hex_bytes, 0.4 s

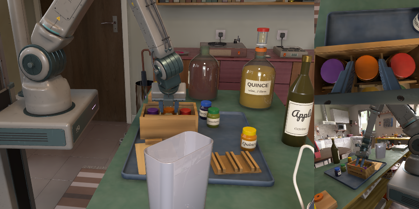R 38 382 992, 3 83 56, 100 0 -5, 39. Camera 466, 0 35 94, 100 1 0

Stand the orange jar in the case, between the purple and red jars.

7EC800823800800800FD1
